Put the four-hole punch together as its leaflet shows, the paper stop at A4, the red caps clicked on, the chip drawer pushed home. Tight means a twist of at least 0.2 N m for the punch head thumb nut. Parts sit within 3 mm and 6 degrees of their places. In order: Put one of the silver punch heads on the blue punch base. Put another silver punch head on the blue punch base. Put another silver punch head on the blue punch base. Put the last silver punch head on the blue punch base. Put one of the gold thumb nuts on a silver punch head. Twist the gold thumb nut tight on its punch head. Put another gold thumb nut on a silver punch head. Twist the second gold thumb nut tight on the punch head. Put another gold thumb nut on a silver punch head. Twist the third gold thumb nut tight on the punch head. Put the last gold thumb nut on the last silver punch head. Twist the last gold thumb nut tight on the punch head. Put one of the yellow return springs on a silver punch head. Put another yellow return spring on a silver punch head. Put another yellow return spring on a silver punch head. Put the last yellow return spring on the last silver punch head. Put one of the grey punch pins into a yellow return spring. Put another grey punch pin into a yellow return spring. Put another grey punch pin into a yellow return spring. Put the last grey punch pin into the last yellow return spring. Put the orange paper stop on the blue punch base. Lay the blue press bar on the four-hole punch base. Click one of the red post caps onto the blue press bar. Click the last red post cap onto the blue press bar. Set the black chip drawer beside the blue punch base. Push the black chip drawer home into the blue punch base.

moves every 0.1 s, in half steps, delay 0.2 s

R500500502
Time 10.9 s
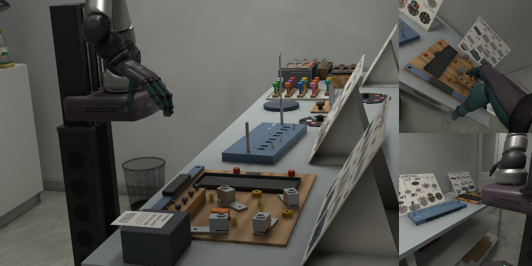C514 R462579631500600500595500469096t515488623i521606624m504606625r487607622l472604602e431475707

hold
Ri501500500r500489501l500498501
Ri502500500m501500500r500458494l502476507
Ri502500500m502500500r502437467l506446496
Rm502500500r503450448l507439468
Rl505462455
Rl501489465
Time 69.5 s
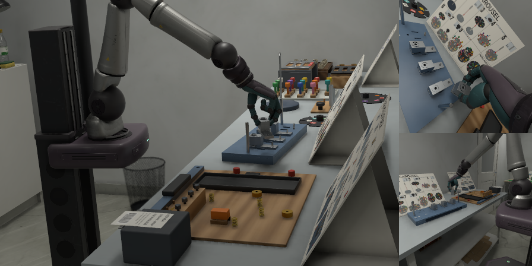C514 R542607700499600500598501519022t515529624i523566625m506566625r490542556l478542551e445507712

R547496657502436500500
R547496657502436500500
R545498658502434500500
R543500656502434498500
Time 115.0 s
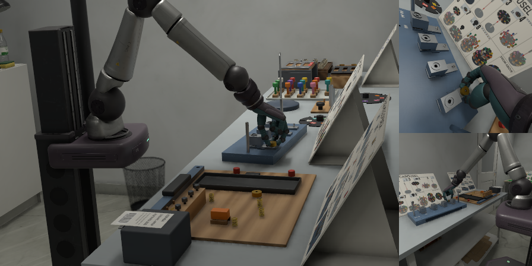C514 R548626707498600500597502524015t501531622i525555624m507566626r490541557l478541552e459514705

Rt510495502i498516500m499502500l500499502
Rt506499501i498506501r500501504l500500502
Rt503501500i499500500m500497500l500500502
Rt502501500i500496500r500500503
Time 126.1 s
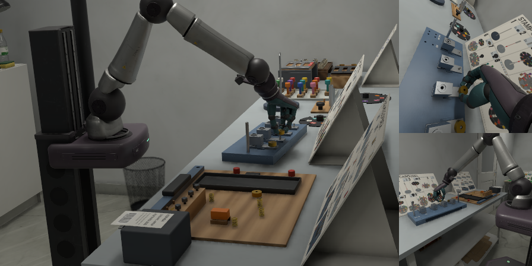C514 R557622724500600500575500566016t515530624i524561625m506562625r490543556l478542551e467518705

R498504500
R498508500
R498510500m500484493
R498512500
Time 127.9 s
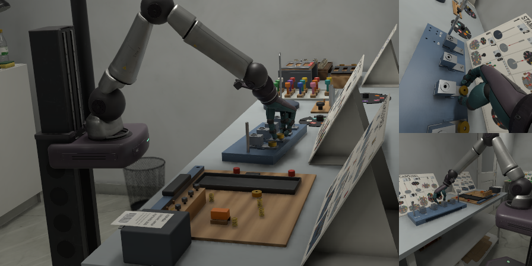C514 R557625724502600499575500566033t514522624i524569625m507571625r490542558l478541553e468519704

R506498501499500506500i500500501r500500502
R507500514498500508500r500500502l500500502
R502500531r500500502
R503500544499500504500r500500502l500500501
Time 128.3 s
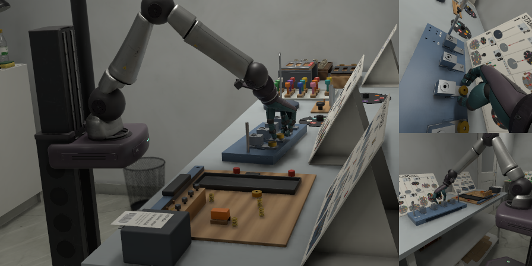C514 R557625724501600499575500566035t515522624i524571625m506572625r490540562l479538557e468519704

R515498546r500500502l500500502
R534498535t501504500r500500502
R548498514
R548498487t499507499
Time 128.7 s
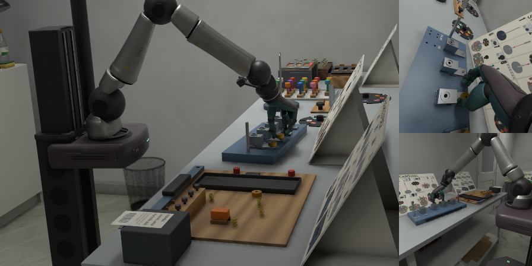C514 R558625729497600498575503566039t515517625i524571626m506572625r490540565l479539559e470520708

R535498460t496506499
R513498448t494503499
R485500446t494499500
R463500460t495496501
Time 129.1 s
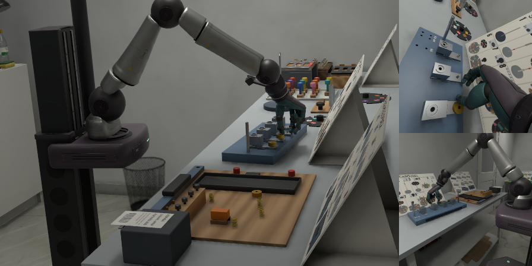C514 R565625730497600498575503566031t519526624i524571626m506572625r490540566l478539560e475523709

R448500483t497494501
R451498510t500494501
R462498535t502495501
R486498548t503497500
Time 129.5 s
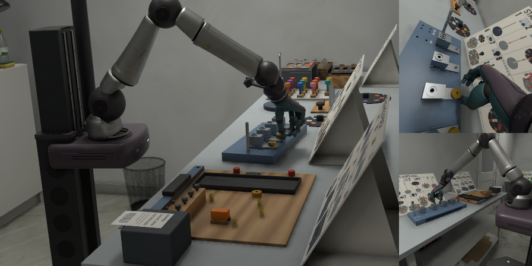C514 R562625723498600498575503566031t511526624i524571626m506572625r490540566l478539560e472522705

R510498549t504500500
R534498535
R549500512t502505500
R548498487t500507499
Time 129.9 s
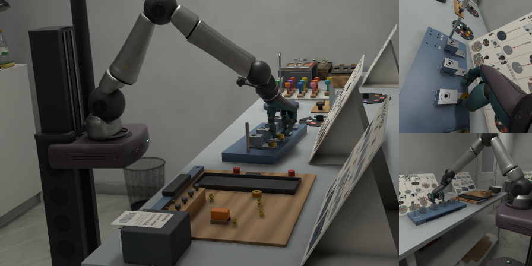C514 R558625730497600498575503566040t514517625i524571626m506572625r490540566l478539560e470520708

R537498461t497508499e524518495
R513498446t494505499
R487500444t493501500
R464500458t494496501
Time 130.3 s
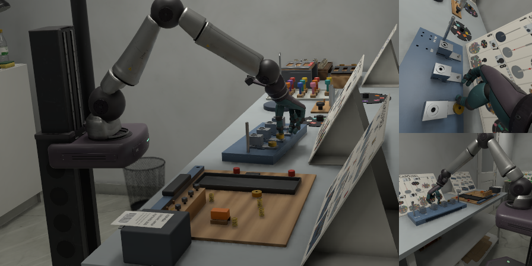C514 R565625731497600498575503566032t520525624i524571626m506572625r490540566l478539560e475523709

R449500479t496493501
R449500508t499491502
R460500535t502491501
R482500547t505494501
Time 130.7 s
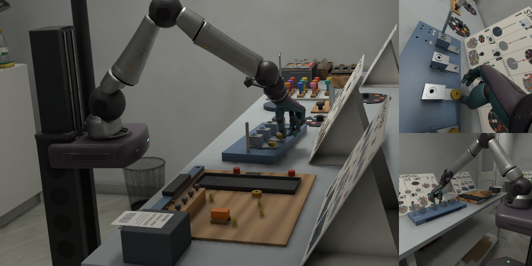C514 R562625723498600498575503566028t511529623i524571626m506572625r490540566l478539560e472522706

R508500549t507498500
R534500534t505502500
R549500512t503505500
R546498485t500506500
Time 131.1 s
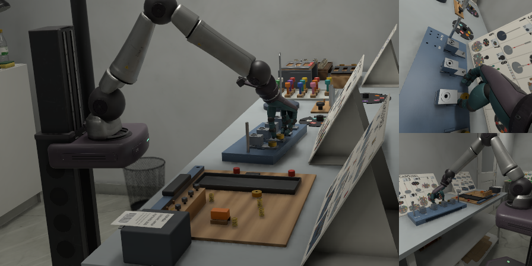C514 R558625730497600498575503566041t514516625i524571626m506572625r490540566l478539560e470520708

R534498462t497507499
R513498448t494504499
R487500444t492500500
R464500458t493496501
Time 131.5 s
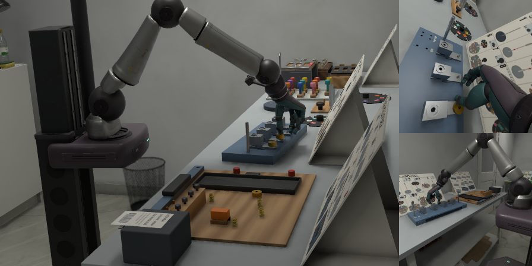C514 R565625731497600498575503566033t522524624i524571626m506572625r490540566l478539560e475523709

R447500481t495492501
R447500508t499491501
R459500532t502492501
R482500545t504495501
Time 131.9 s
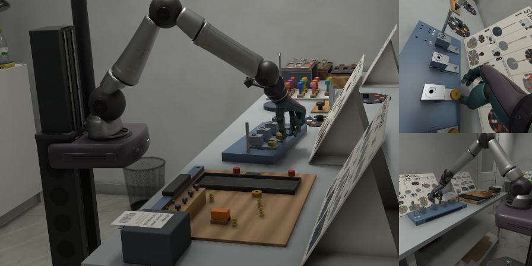C514 R562625724498600498575503566029t511528623i524571626m506572625r490540566l478539560e472522706

R508500549t504499501
R532500535t504503500
R547498512t503505500
R548498487t501508499
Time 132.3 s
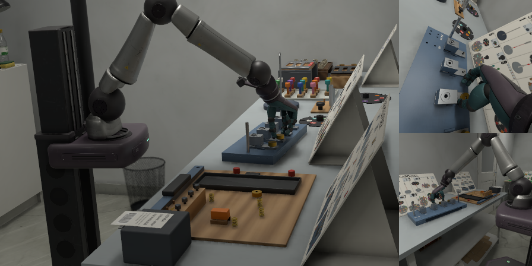C514 R558625730498600498575503566041t513516625i524571626m506572625r490540566l478539560e470520708

R537498461t498509499
R513498446t493506499
R485500442t492502500
R462500457t493497500e479486485
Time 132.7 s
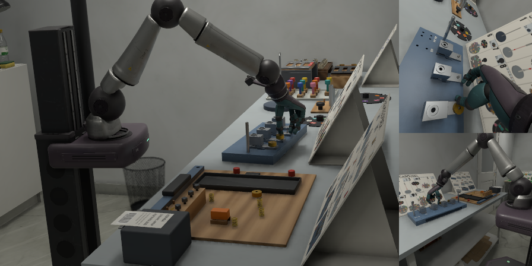C514 R565625731497600498575503566033t521524624i524571626m506572625r490540566l478539560e475523709

R447500481t496493501
R449500498t499491502
Rt502491502
R481500502t505495501
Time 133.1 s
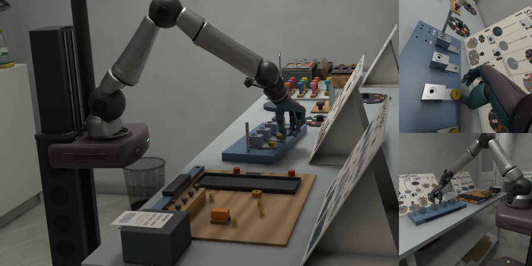C514 R562625724498600498575503566028t511529623i524571626m506572625r490540566l478539560e472522706

Rt504499500
Rt503501500
Rt501502500
R498498502
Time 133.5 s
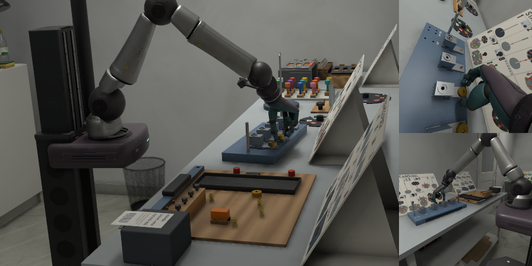C514 R558625724498600498575503566037t514520625i524571626m506572625r490540566l478539560e470520706

R494500517
R495500536
R507500546
R524498544t501502499
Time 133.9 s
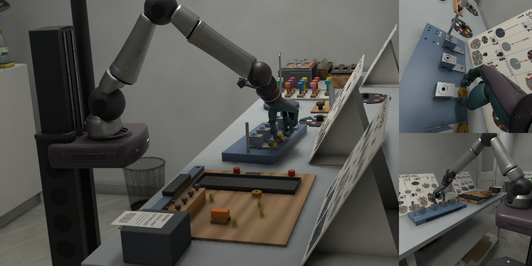C514 R558625725497600498575503566036t514521625i524571626m506572625r490540566l478539560e470520706

R542498523t501504499
R549498500
R543498472t498506499
R526498452t494505499
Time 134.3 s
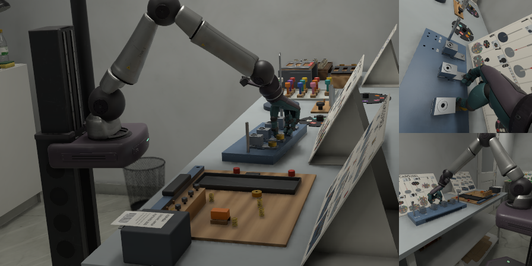C514 R561626732497600498575503566037t519519625i524571626m506572625r490540566l478539560e472521709

R499500445
R476500450t494497501
R455500472t496494501
R447498497t499494501
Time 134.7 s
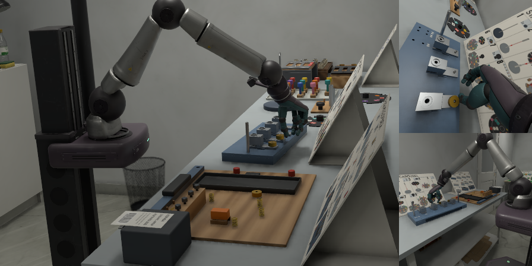C514 R565626726497600498575503566028t515528623i524571626m506572625r490540566l478539560e475523708

R454498523t501495501
R471498541
R498498549t503499501
R523500546t504501500
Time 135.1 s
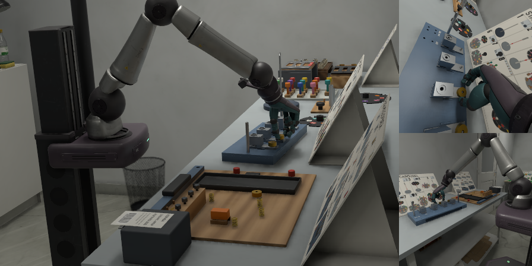C514 R558625725498600498575503566036t511521624i524571626m506572625r490540566l478539560e471520706

R544500525t503503500
R553498503t502507499
R544498472t499508499
R529498451t496507499
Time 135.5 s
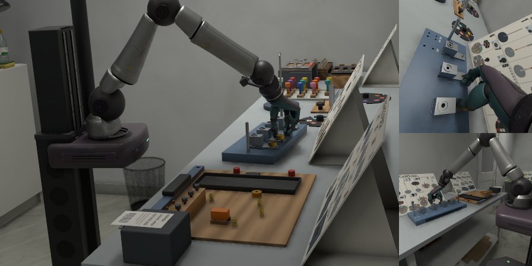C514 R561626732497600498575503566040t518517625i524571626m506572625r490540566l478539560e472521709

R500500443t494502499
R474498448t494498500
R454500468t495495500
R444500493t498492501
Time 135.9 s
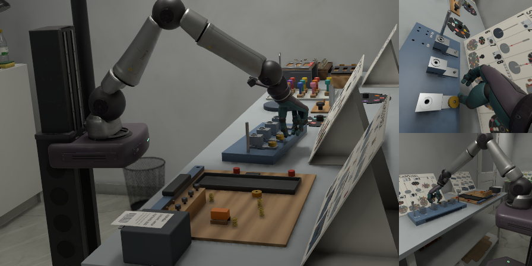C514 R566625726497600498575503566027t516530623i524571626m506572625r490540566l478539560e475524707

R452500523t500491501e474480515
R468500545t504492502e485486525
R498498551t505496501
R523498546
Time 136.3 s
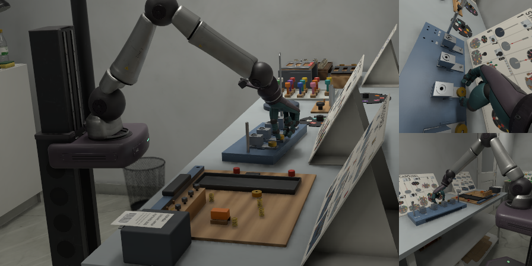C514 R558626725498600498575503566036t510521624i524571626m506572625r490540566l478539560e470520705

R544498523t503502500
R551500498t501503500
R543498470t499505500
R527498448t495504500
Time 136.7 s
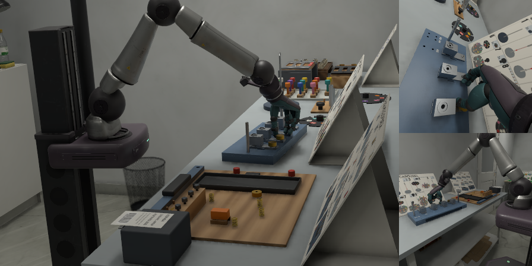C514 R561625732497600498575503566039t518518625i524571626m506572625r490540566l478539560e472521710

R500498441t493502500
R472500445t493498500
R451500470t496496500
R444498493t498496500
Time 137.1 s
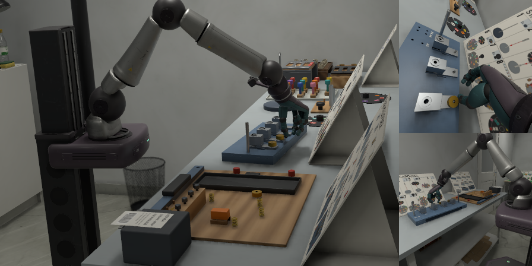C514 R566625726497600498575503566029t515527624i524571626m506572625r490540566l478539560e475524708

R454498505500500498500t500496500
R471498502
R486498497502500498500t502500500
R495498497502500498500t502501500
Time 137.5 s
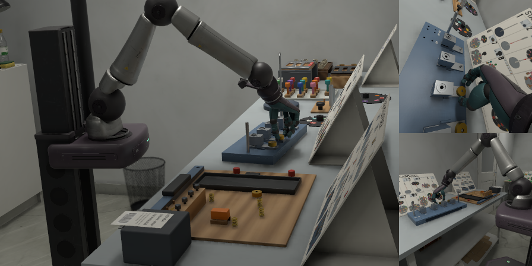C514 R558625724498600498575503566035t512521624i524571626m506572625r490540566l478539560e470520705

hold
Rt501501500
hold
hold
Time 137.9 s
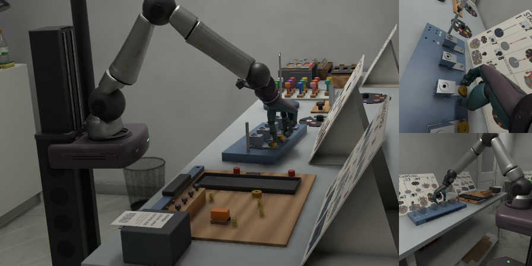C514 R557625724499600499575501566035t514522624i524571626m506572625r490540566l478539560e469520704

R498498500500466500500t501502500i500497500m500499500
R498498500500432500500t501507499i499495499m500497499r500500499l501501498
R498498498500406500500t500502500i500498500m500499500r499500500l500500499
R498498498500398500500i500501500m500499500
R496498497500396500500r500500501l500500501e562562476
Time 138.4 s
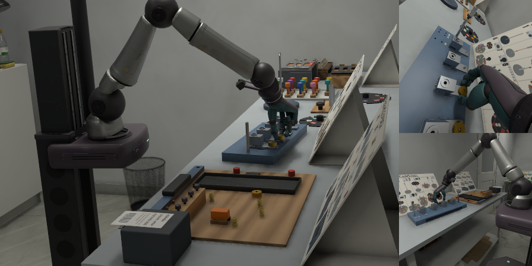C514 R557625724499600498559502581028t515526624i523567625m506570625r490540565l479539559e471522702

R496498499500400500500
R498498500500430500500
R498498500500462500500
hold
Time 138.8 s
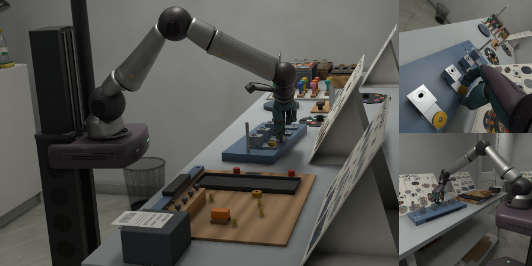C514 R557625724501600498504502600030t515525624i524569626m506570625r490540566l479539560e480531697

hold
R498500500
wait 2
Rt500505500i500494500m500496500
hold
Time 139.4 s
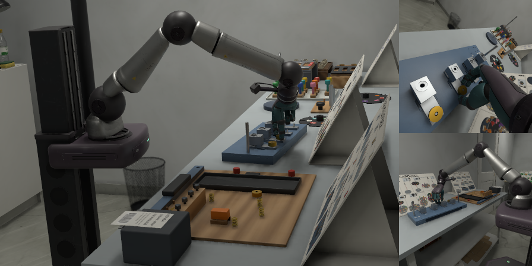C514 R557625724501600498494502600030t515525624i524569626m506570625r490540566l479539560e483534697

Ri500494500m500495500
Rt500499500i500494500m500495500
Ri500499499m500495500
Rm500495500
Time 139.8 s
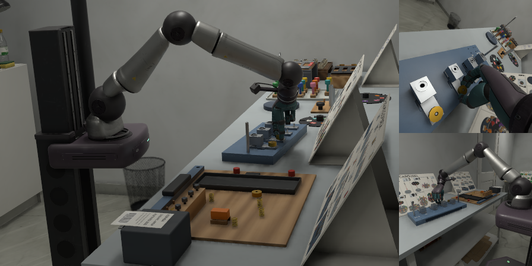C514 R557625724501600498494502600022t515528624i524564626m506565625r490540566l479539560e483534697

Rm500495500
Rt501510498i499493499m500496498r500500499l500500499
Rt502517495i498489497m500493496r500500497l501500497
Rt502520494i498488497m499492495
R498498498500506500500t502520494m499491496r500500497l501501497
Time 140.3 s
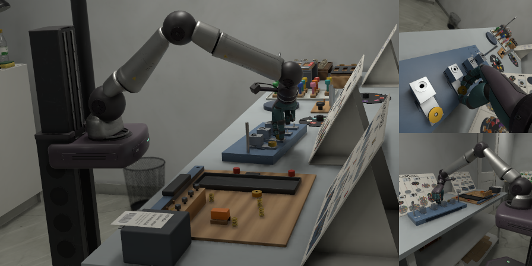C514 R557625724501600498494502600020t515527624i524563625m506561626r490540566l479539560e483534697

R498498498500538500500r500500497l501500498
R498498500500576500500i498488496r500500497l500500498
R498498500500606500500m500492497r500500497l500500498
R498498500500618500500
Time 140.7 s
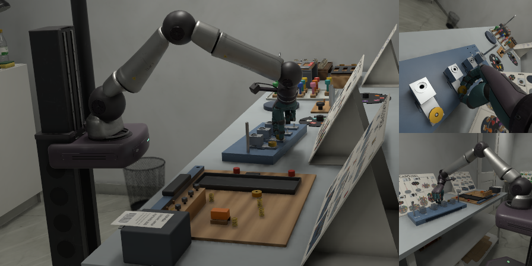C514 R557625724500600498499502600017t514530624i524562626m506560625r490540562l479540556e482533697

R498498498500620498500t505521493i498488496m500492496r500501497l500501498
R498498498500620498500l500501498
R498498498500620498500t507524492i497488496m499490496r500501498l500501498
R498498498500614500500t508527489i497486494m499487494r500501498
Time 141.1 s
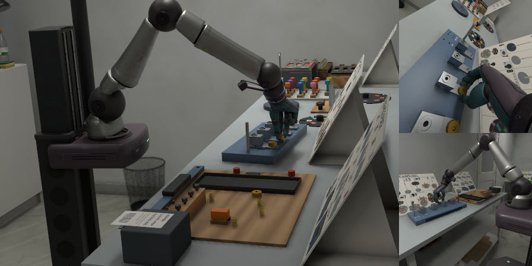C514 R557625724498600498558502581016t512529624i524561625m506560625r490540559l479540554e472523701

R498498498500584498500t510527490l500501499
R498498498498548498500t512527490r499501499
Rt514527490r499501499
hold
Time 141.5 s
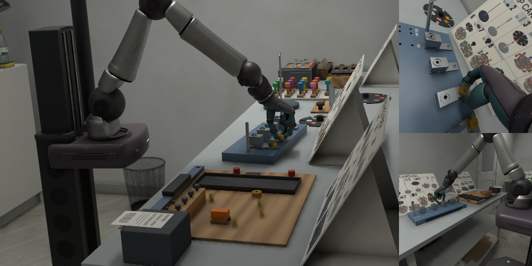C514 R557625724498600500595502531015t508530623i524559625m506561625r490542557l478541551e466516715

Rt515527489i497487495
hold
Rt509516496i498493498m499492497
Rt500501500i500499500m500499500
Rt500498500i500502500m500502500
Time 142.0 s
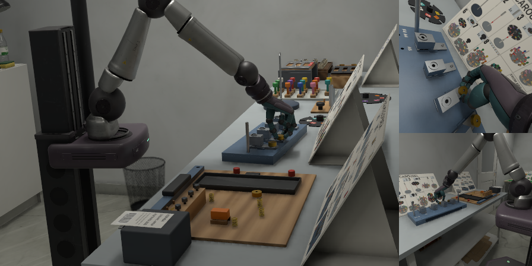C514 R557625724499600499597501523015t508530623i525559625m506562625r490542556l478542551e465515718

Rt500496500i500504500m500504500
Rt502494500i500507500m500506500r500499502l500499501
Rt505495501i500508500r500499504l501498503
Rt505498501i499505500l501497504
Rt504500501r500499506l501499505
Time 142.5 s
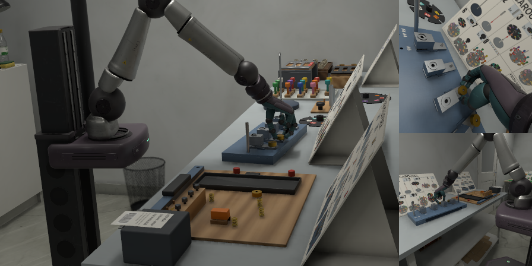C514 R557625723499600499597502523024t508526623i525564625m506566625r490542556l478542551e465515718

R498498500500484500500t503501500r500499505
R498498500500450500500r500499505l501499502e514512444
R498498498500418500500r500500502l500500502
R498498498502398500500r500500502l500500502
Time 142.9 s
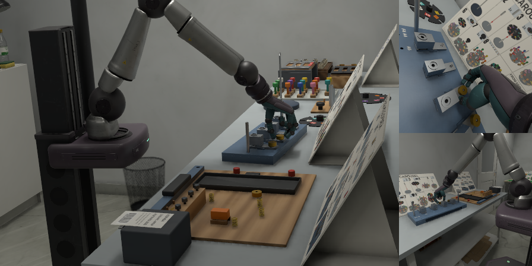C514 R557625724499600499597502524030t514524624i524569625m506569625r490540563l479539557e465515717

R498498500502390500500
R498496500502388500500
R498496500502404498500
R498498498502438500500
